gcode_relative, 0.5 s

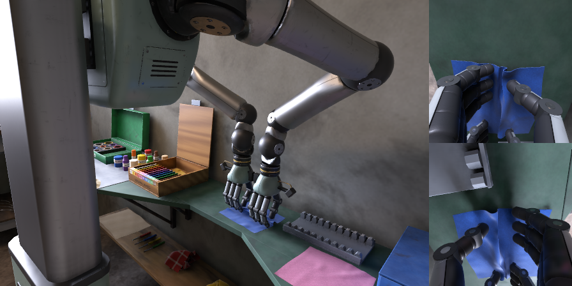R 437 -155 22, 1 0 -100, -99 16 -1, 34, tips 0 -26 145, 23 25 146, 0 25 147, -23 25 147. L 456 -38 21, 0 -1 -100, 98 -17 0, 19, tips 0 18 144, 23 -18 146, 0 -18 146, -23 -18 146. Base. Camera -275 -535 454, 74 63 -24, 65 -76 2

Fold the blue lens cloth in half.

T1 G91 G1 X-0.2 Y-0.8 Z-3.5 A0.0 B0.0 C0.0 S34.0
T2 G91 G1 X-0.3 Y0.3 Z-3.2 A0.0 B0.0 C0.0 S20.7
